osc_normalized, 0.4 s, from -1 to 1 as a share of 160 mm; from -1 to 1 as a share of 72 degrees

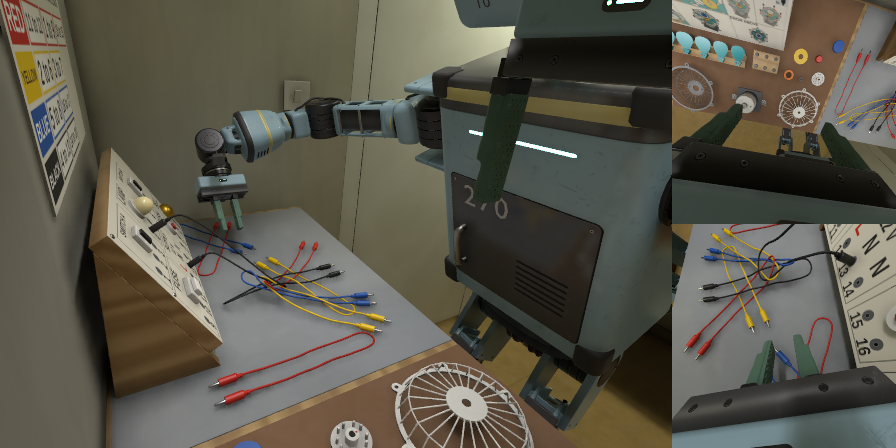R 447 -455 80, -5 66 -75, 99 12 4, 27. L 398 220 369, 0 0 -100, 0 -100 0, 110. Base. Camera 621 319 441, -47 -79 -41, -87 48 7

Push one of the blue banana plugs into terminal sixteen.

[-0.036, -0.051, -0.144, 0.035, 0.036, 0.107, 0.50, 0.000, 0.000, 0.000, 0.000, 0.000, 0.000, -1.00, 0.000, 0.000, 0.000]
